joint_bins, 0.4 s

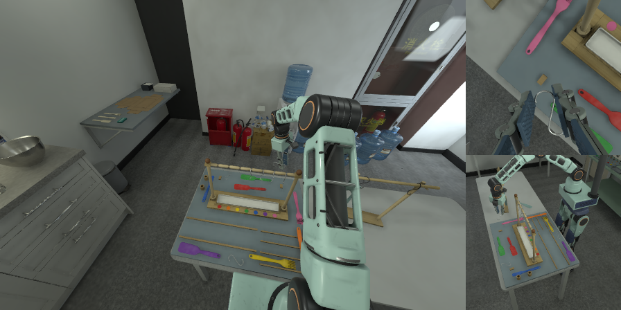R joints 0 51 8 73 -24 61 -36, 632 -18 999, -2 -25 -97, -81 57 -13, 27. Torso joints 457. Base. Camera 2 149 1600, 73 13 -67, 17 -98 0

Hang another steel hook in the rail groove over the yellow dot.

112 102 123 120 113 170 116 47 128 128 128 128
